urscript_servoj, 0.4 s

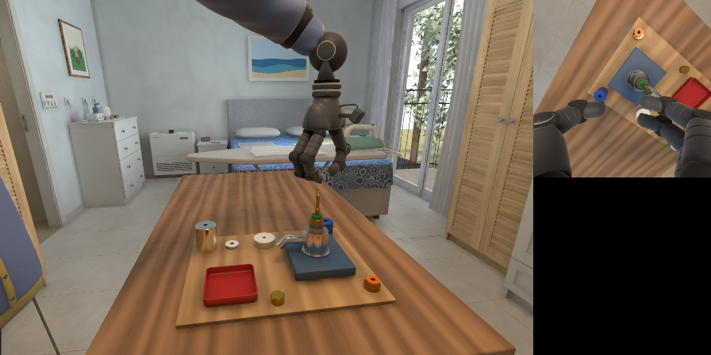R joints 131 -5 -127 69 -68 52 -59, 858 135 1015, 1 0 -100, -78 -62 -1, 48, tips 0 -36 158, 15 35 160, -15 35 160. Torso joints 449. Base. Camera 699 -468 1197, 5 96 -28, 100 -5 -1
servoj([2.2907, -0.0823, -2.2196, 1.1961, -1.1890, 0.9036, -1.0229])
rq_move(174)
set_thumb([0.000, -0.036, 0.158])
set_index([0.015, 0.035, 0.160])
set_middle([-0.015, 0.035, 0.160])
set_torso([0.449])
set_base([0.000, 0.000, 0.0000])

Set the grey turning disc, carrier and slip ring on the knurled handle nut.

servoj([2.3291, 0.0112, -2.2207, 1.3405, -1.1388, 0.8698, -1.1442])
set_base([0.000, 0.000, -0.0001])
